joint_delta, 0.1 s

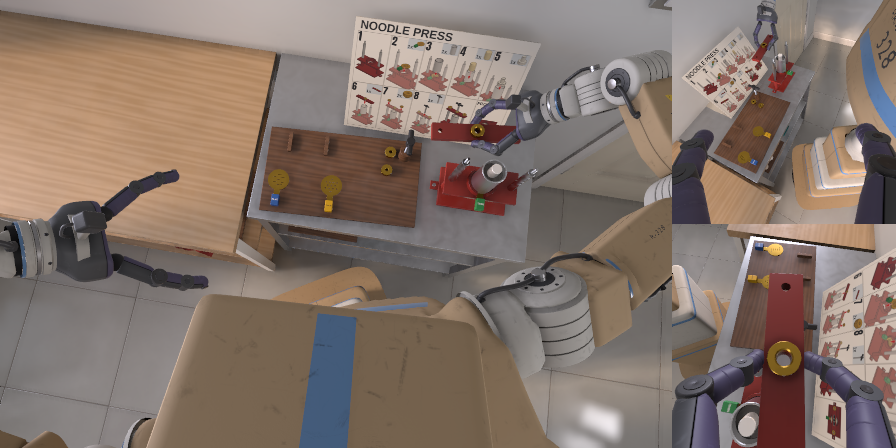R joints 30 79 -35 81 -70 27 113, 351 -460 1070, 25 57 -78, 92 -40 0, 29, tips 0 -23 145, 0 22 146. L joints 100 53 -58 127 -61 34 -172, 288 94 1365, -3 -77 -64, -100 5 -1, 126, tips 0 75 146, 0 -74 147. Torso joints 688. Base. Camera 118 -59 1921, 18 -7 -98, -36 -93 0

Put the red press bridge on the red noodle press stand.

R504498500501497497502485t500526489i500462480 L498503499497500501495500 B488486453
